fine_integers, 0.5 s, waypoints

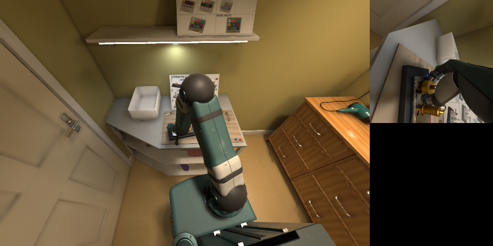R 542 115 69, 31 -31 -90, 71 71 0, 40, tips 13 19 124, 24 73 125, 6 75 125. Base. Head -12 52. Camera 14 157 821, 61 -13 -78, -21 -98 0
54208,11512,6856,10405,24996,-2388,3984,1348,1925,12382,2402,7325,12533,598,7494,12530,0,0,0,-2110,9003

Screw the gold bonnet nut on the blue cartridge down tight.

54208,11491,8131,10442,25006,-2446,4271,1527,1811,12470,2362,7699,12558,597,7531,12527,3,0,-3,-2110,9003
